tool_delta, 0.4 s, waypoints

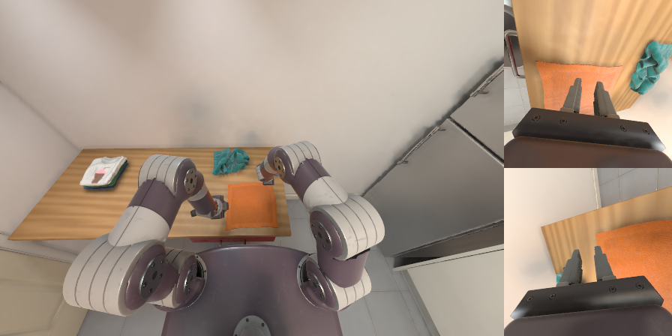R 97 723 508, 21 84 49, 2 50 -86, 26. L -139 750 351, 9 89 44, -8 -43 90, 26. Base. Head 0 52. Camera 1664, 0 79 62, 100 0 0

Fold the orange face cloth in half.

R529494540472512498500 L500500501 B500500500
